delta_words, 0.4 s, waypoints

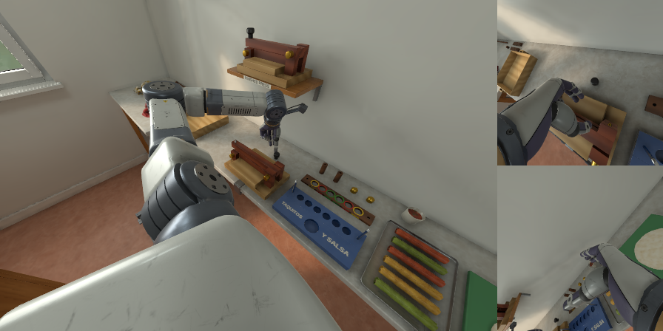R 493 265 -12, -21 10 97, 95 27 18, 96, tips 15 -12 123, 21 106 124, 4 106 125, -13 107 122, -28 104 102. L 111 463 565, 11 96 -25, 9 -26 -96, 50, tips 15 -14 124, 23 -79 125, 7 -79 125, -10 -40 66, -21 -39 60. Base. Head 63 46. Camera 632, 0 72 69, 100 0 0

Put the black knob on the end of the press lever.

R right 0 L right 40 down 104 away 101 tipaway 15 cw 21 tipleft 3 open 1t500501500i500500500m500500500r500499500l500500500 B500500500 E499500
